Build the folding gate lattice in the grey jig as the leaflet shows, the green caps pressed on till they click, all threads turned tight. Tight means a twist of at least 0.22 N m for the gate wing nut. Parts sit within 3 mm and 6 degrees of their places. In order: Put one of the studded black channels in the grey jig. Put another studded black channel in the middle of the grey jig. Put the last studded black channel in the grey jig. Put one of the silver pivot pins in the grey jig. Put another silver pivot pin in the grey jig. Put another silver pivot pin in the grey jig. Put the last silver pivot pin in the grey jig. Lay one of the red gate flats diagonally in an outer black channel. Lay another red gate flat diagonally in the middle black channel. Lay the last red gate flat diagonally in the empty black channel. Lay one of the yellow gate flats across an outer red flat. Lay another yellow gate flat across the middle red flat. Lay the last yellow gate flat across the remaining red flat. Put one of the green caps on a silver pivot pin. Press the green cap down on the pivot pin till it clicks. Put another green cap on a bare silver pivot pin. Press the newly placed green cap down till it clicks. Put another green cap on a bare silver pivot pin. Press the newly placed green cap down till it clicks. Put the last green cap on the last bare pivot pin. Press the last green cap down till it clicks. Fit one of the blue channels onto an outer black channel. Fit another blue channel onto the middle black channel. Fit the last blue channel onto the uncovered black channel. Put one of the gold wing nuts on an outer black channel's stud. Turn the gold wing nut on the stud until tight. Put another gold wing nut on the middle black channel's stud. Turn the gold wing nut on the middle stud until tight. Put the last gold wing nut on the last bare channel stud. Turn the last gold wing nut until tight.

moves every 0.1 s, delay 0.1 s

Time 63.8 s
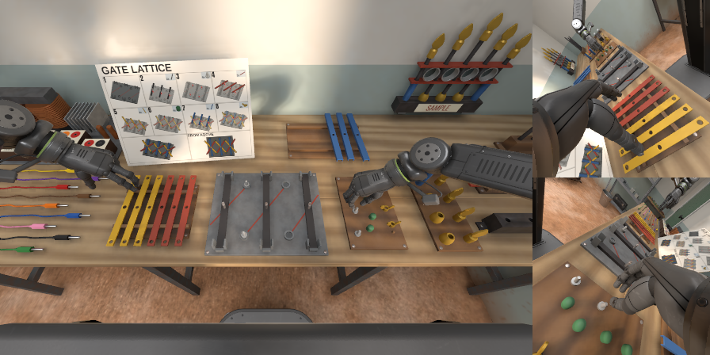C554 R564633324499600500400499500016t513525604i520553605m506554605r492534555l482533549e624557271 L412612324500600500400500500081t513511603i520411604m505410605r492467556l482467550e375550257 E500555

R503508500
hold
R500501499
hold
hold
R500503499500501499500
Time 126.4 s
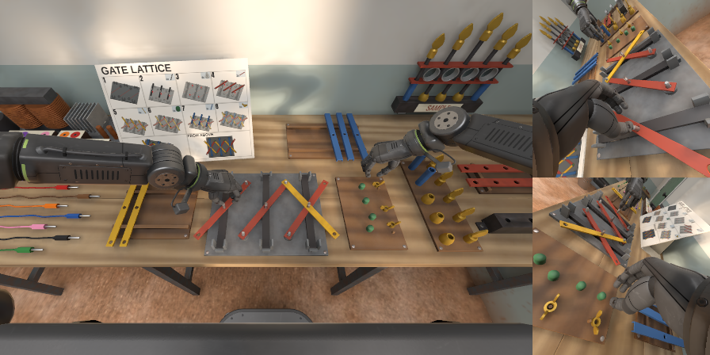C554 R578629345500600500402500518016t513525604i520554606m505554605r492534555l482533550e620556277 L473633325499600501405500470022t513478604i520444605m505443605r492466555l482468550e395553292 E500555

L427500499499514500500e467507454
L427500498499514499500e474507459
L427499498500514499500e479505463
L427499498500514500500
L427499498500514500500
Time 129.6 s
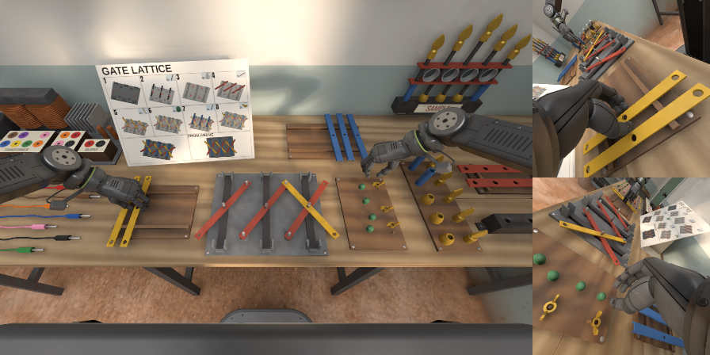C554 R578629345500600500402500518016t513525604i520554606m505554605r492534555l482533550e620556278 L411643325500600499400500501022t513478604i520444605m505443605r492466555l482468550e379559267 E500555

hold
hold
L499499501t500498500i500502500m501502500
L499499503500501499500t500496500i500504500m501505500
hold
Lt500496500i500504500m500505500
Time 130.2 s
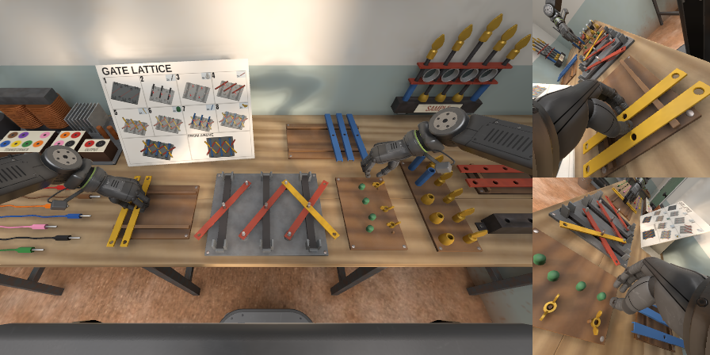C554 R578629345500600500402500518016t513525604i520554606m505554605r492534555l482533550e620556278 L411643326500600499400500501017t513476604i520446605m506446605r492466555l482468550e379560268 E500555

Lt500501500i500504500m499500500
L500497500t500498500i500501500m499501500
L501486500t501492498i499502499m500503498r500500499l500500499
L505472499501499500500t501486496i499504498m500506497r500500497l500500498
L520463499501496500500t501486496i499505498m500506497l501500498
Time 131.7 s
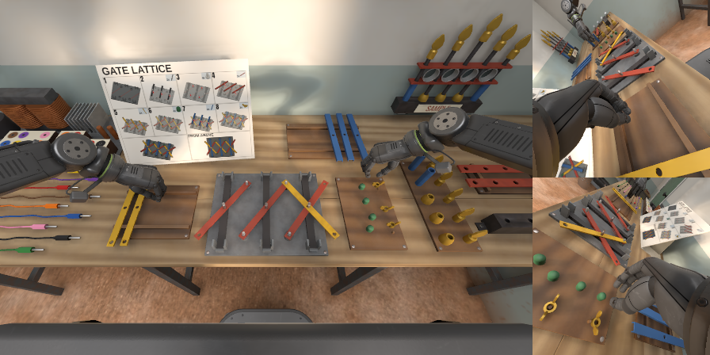C554 R578629345500600500402500518016t513525604i520554606m505554605r492534555l482533550e620556278 L430630326501600500401501486000t513465605i520456605m505457606r492466556l482468550e378556265 E500555

L489503499500502500500t500499499i500498500m500499499
L478506498500504500500t500508500i501491500m500490500
L467511498500507500500t500513500i501488500m500487500r500500501
L460513498500509500500i500490500m500488500
L460515498500510500500
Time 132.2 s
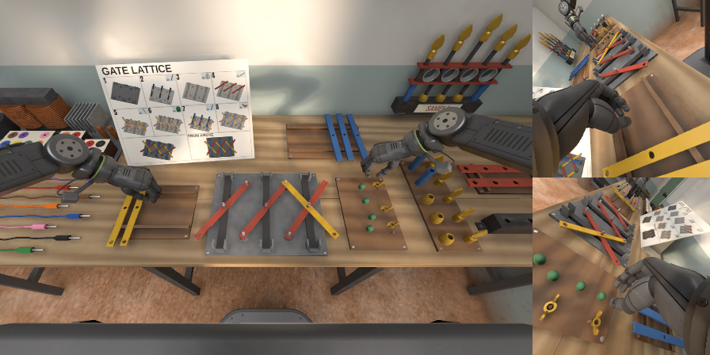C554 R578629345500600500402500518016t513525604i520554606m505554605r492534555l482533550e620556278 L423632326501600499400501491012t513472604i520448605m506448605r492466555l482468550e377556264 E500555

L464515498500509500500
L473516498i500499500
L482514498
L490510498
hold
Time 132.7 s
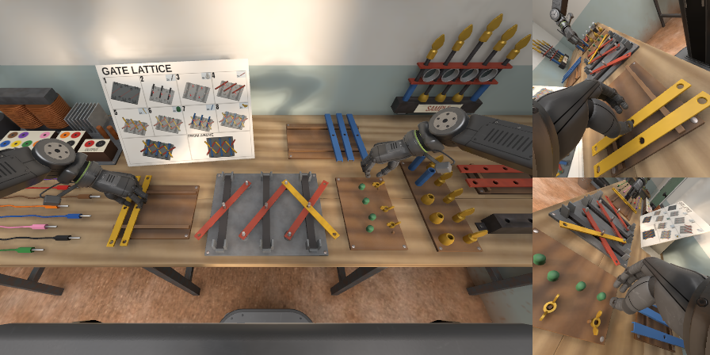C554 R578629345500600500402500518016t513525604i520554606m505554605r492534555l482533550e620556278 L412638326501600499400501500021t513477604i520444605m506444605r492466556l482468550e378559265 E500555

hold
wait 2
L501503500
L501506500500501500500
L501510500
L501512500
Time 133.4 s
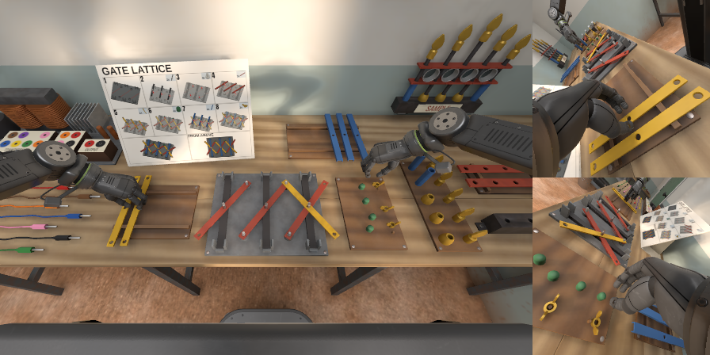C554 R578629345500600500402500518016t513525604i520554606m505554605r492534555l482533550e620556278 L410640326501600499400501500021t513477604i520444605m506443605r492466556l482468550e378560266 E500555

L501510500
hold
hold
hold
hold
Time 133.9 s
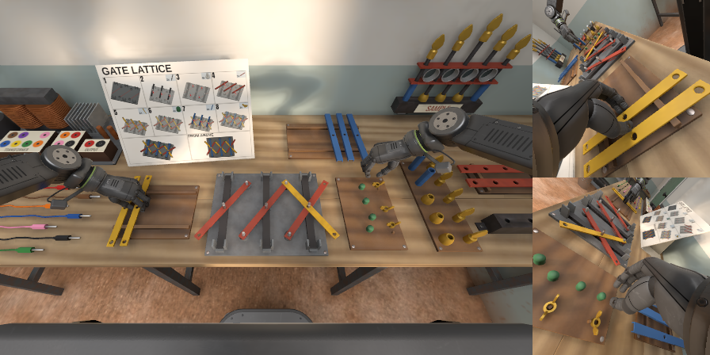C554 R578629345500600500402500518016t513525604i520554606m505554605r492534555l482533550e620556278 L411643326501600499400501501021t513477604i520444605m506443605r492466556l482468550e379561267 E500555

L499499500500500501500t500496500i500504500m500504500
L499499501
Li500505500m500504500
Lt500501500i499500500m500505500
L500500500t500496499i499502499m499501499
Lt500491497i499504498m499503498r500500498l500499499
Lt501485496i499506498m499504498l500500498
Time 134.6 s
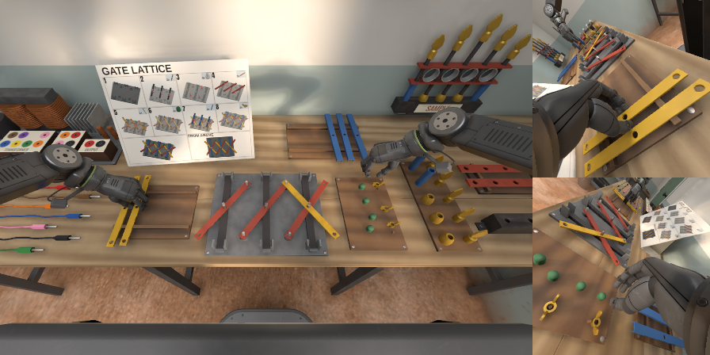C554 R578629345500600500402500518016t513525604i520554606m505554605r492534555l482533550e620556278 L410644327500600499400500501016t513476604i519447605m505447605r492466556l482468550e379561268 E500555

L500497500t501487496r500500497
L501487499l501500498
L504475499m500505498r500500498l501500498e496488494
L516464499501498500500t501489497r500500498e494484490
L530460499501495500500i500507498r500500498l500500498
L547468498500490500500
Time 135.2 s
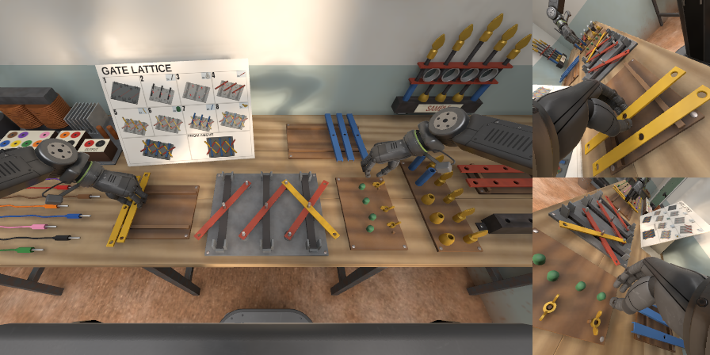C554 R578629345500600500402500518016t513525604i520554606m505554605r492534555l482533550e620556277 L412638327500600499400500501014t513473604i519447605m505447605r492466552l483467547e378558266 E500555

L559480498500486499500r500500498l500500498
L566490498500484499500
L569496498500482499500r499500498l500499499
L570498498500482499500e509496522
L571498498501482499500
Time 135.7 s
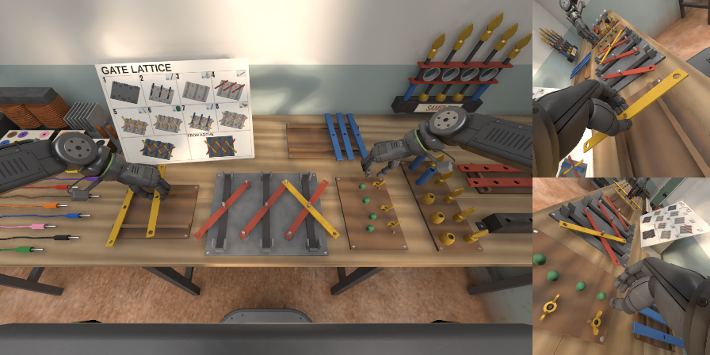C554 R578628345500600500402500518016t513525604i520554606m505554605r492534555l482533550e620556277 L433630327499600499401499484014t513474604i520448605m505447605r492466549l483467544e378556266 E500555

L572498498501482498500r500499499l500499499
L572498498501482498500
L572499497501482498500
L572499497501482499500
L572499497501482499500r500499499
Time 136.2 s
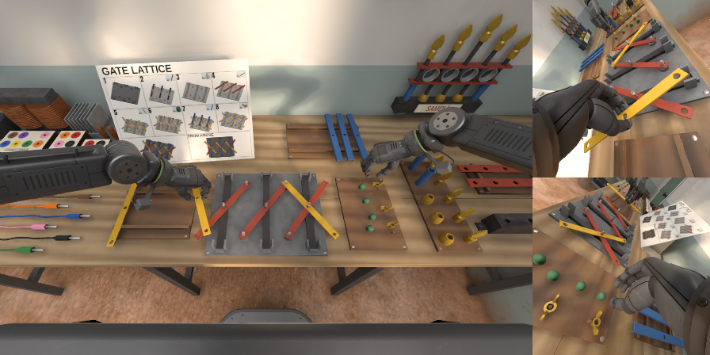C554 R578629345500600500402500518016t513525604i520554606m505554605r492534555l482533550e620556278 L460630326499600499408499460014t513474604i520448605m505447605r492465548l482466543e384555278 E500555

L572498498501482498500
L571498499501486498500
L569499499501491498500
L562502499501495499500e547521535
L553506498e545518529
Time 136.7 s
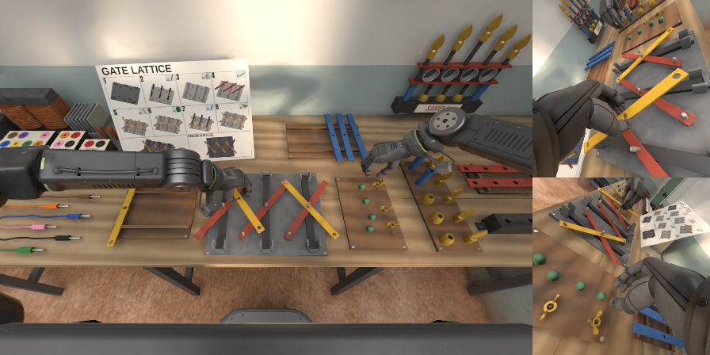C554 R578629345500600500402500518016t513525604i520554606m505554605r492534555l482533550e620556277 L487630326500600499418499442014t513474604i520448605m505447605r492465547l482465543e398563294 E500555

L539511498
L525515498
L512512499
hold
L501502499
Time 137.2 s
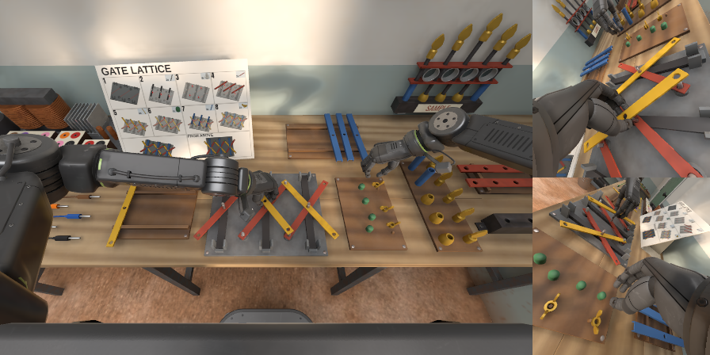C554 R578629345500600500402500518016t513525604i520554606m505554605r492534555l482533550e620556277 L502634325500600500420500441014t513474604i520448605m505447605r492465547l482465543e411569302 E500555

hold
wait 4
L498499499
hold
hold
hold
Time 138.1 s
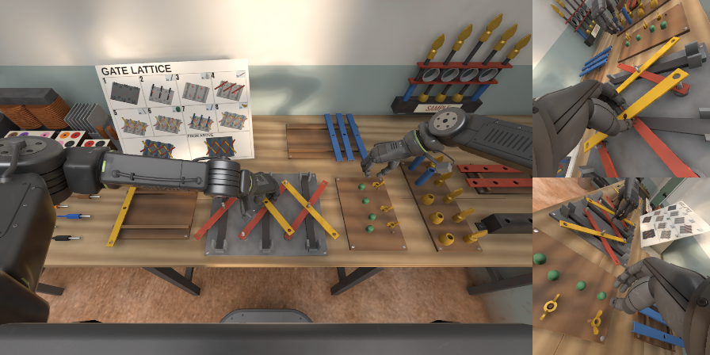C554 R578629345500600500402500518016t513525604i520554606m505554605r492534555l482533550e620556277 L502635325500600500420500441014t513474604i520448605m505447605r492465547l482465543e411570302 E500555

L498501499501499500500
L498502499501498500500
L499505499501498500500
L499507499
L499509499
L499510499
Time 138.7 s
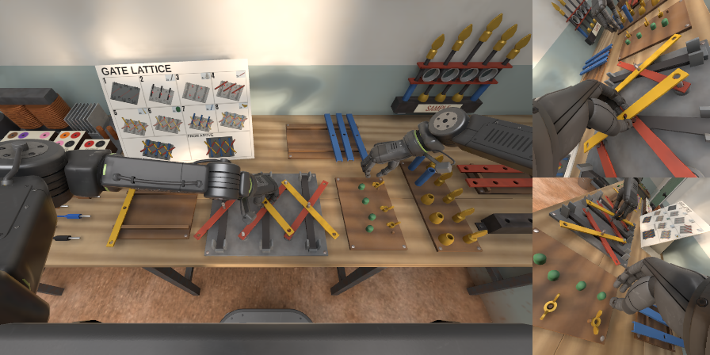C554 R578629345500600500402500518016t513525604i520554606m505554605r492534555l482533550e620556277 L502636325500600501421500439014t513474604i520448605m505447605r492465547l482465543e411571301 E500555

L499510498
L499508498
L499505499t502488496i498507498r500499499l500499500
hold
L499501499
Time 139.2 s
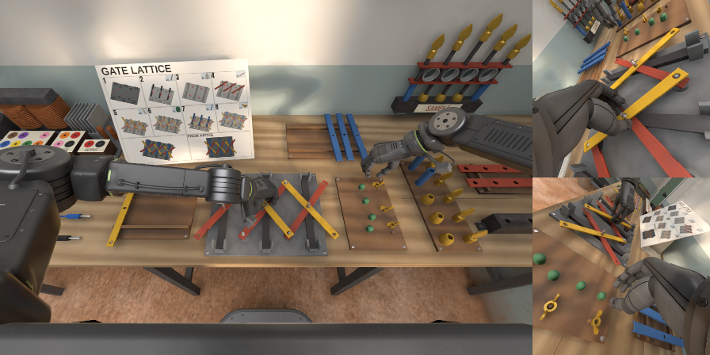C554 R578629345500600500402500518016t513525604i520554606m505554605r492534555l482533550e620556277 L502640325500600501421501439014t513474604i520448605m505447605r492464547l482465543e412574301 E500555

hold
hold
hold
L499501499t501494498i500503499m500503499
L499503499t500499500i500501500m500501500
Lt500501500i500499500m500499500
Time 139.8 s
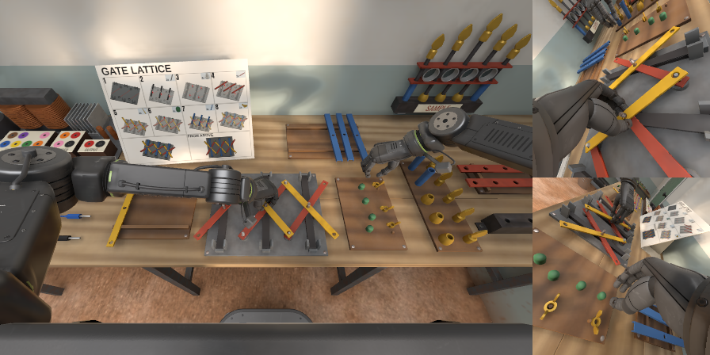C554 R578629345500600500402500518016t513525604i520554606m505554605r492534555l482533550e620556277 L502641325500600501421501439014t513474604i519447605m505447605r492464547l482465543e412574301 E500555

Lt500502500i500498500m500498500
Lt500502500i500498500m500498500
L499497499i500498500m500498500
L496487499t500502500i500498500m500498500r500502502l500501502
L490477499l500501503
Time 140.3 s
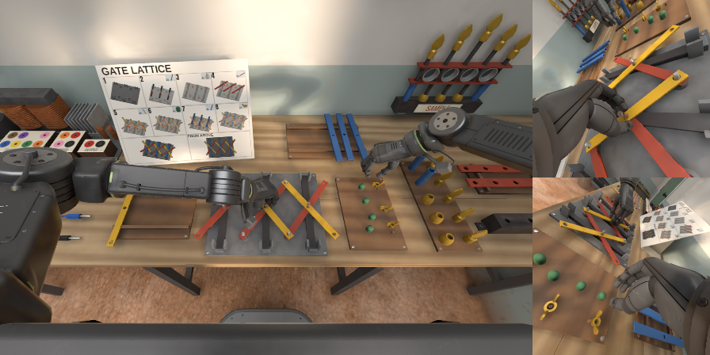C554 R578629345500600500402500518016t513525604i520554606m505554605r492534555l482533550e620556277 L502641325500600501421501439019t513476604i519445605m505444605r492464547l482465543e412574300 E500555

L472476499500503500500r500502505l501502504e476475492
L453481499500506500500t500501500l500501503e462469482
L438489499500510500500l500500502
L430495499500514500500r500500502l500500501
L427498499499516500500l500500501
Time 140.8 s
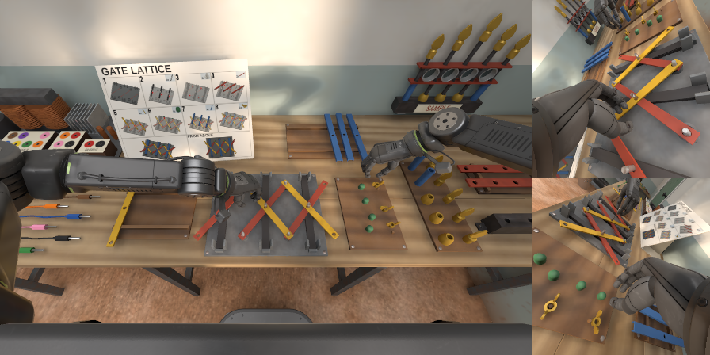C554 R578629345500600500402500518016t513525604i520554606m505554605r492534555l482533550e620556277 L488634325500600501417500445022t513478604i519443605m505443605r492466552l482466547e401566296 E500555

L427499499499517500500r500500502l500500501
L427499500500516500500l500500501e466475462
L427498501500516500500r500500502e469488459
L427498501500516500500r500500502l501501502
L427499499500517500500
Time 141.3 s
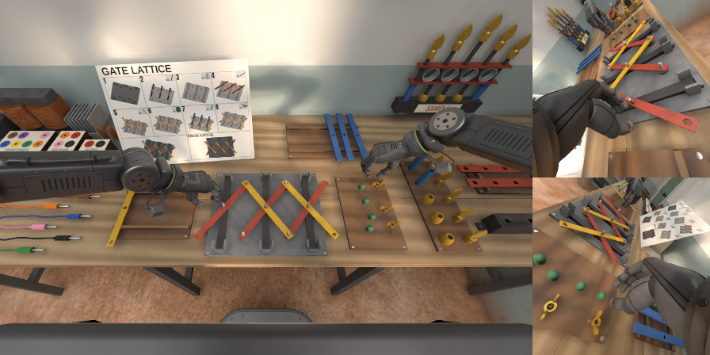C554 R578629345500600500402500518016t513525604i520554606m505554605r492534555l482533550e620556277 L459634326499600500407499465022t513478604i519443605m505443605r492466554l482466549e386555282 E500555

L427499499500517499500
L427499498500518499500
L427499499500518499500
L427499499500517500500
L428499499500515500500
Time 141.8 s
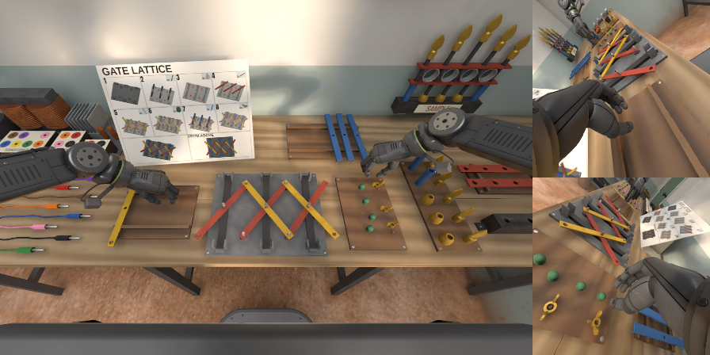C554 R578629345500600500402500518016t513525604i520554606m505554605r492534555l482533550e620556278 L431634326500600500401500487022t513478604i519443605m505443605r492466555l482467550e378556267 E500555

L429500498500513501500e497499493
L436502498e499499498
L444505498
L460511499
L475516499
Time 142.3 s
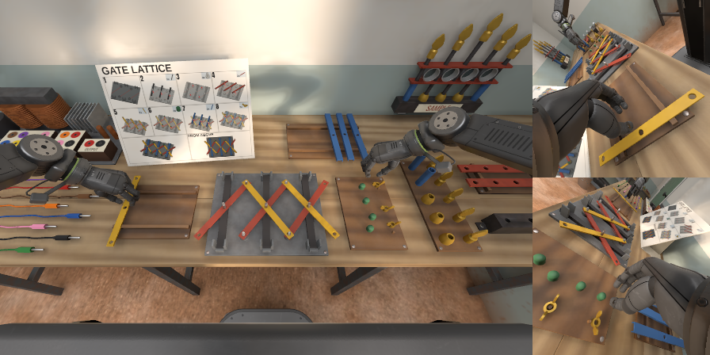C554 R578629345500600500402500518016t513525604i520554606m505554605r492534555l482533550e620556278 L406635326501600501400501500022t513478604i519443605m505443605r492466555l482467550e377556263 E500555

L488514499
L495509499
hold
hold
hold
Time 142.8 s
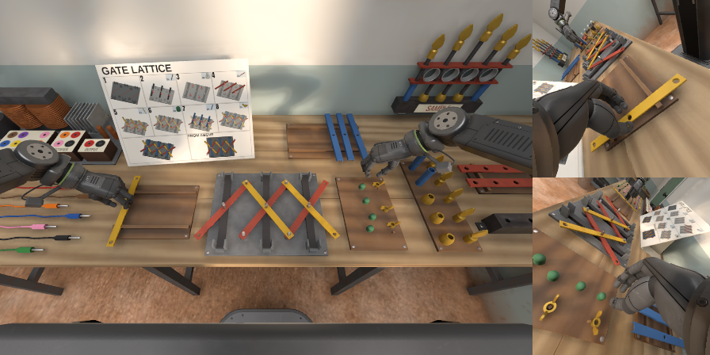C554 R578629345500600500402500518016t513525604i520554606m505554605r492534555l482533550e620556277 L401639326500600500400500500022t513478604i519443605m505443605r492466555l482467550e378558265 E500555

hold
hold
hold
L502499499
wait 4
L501503499499500499500
L501507499
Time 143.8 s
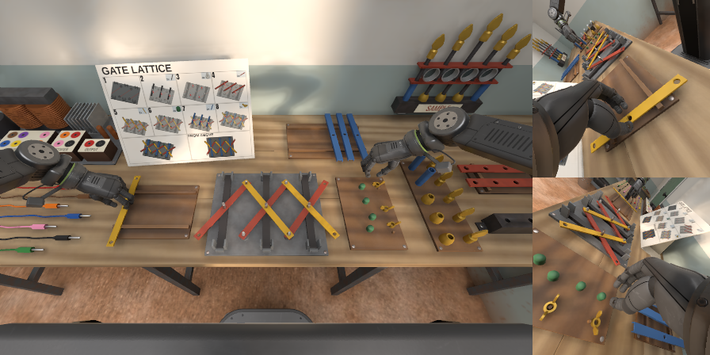C554 R578629345500600500402500518016t513525604i520554606m505554605r492534555l482533550e620556278 L402639326500600501400500500022t513478604i519443605m505443605r492466555l482467550e378558265 E500555

L501511499
L501512499
L500510499
hold
hold
